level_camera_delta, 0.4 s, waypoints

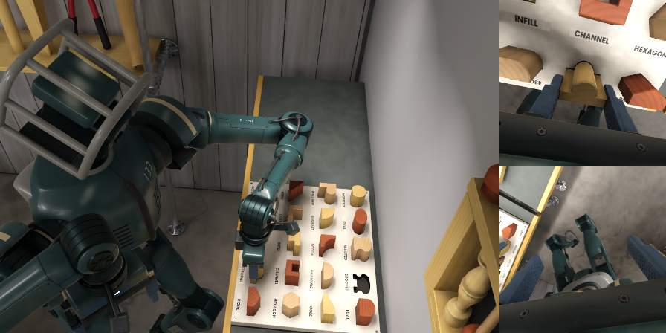R -204 756 361, 0 100 0, -77 0 -63, 110. L 18 1049 635, 0 100 0, -10 0 -99, 51. Base. Camera 1124, 0 74 67, 100 -1 0

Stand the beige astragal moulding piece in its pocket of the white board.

R500500500 L500511500500500500486 B500500500
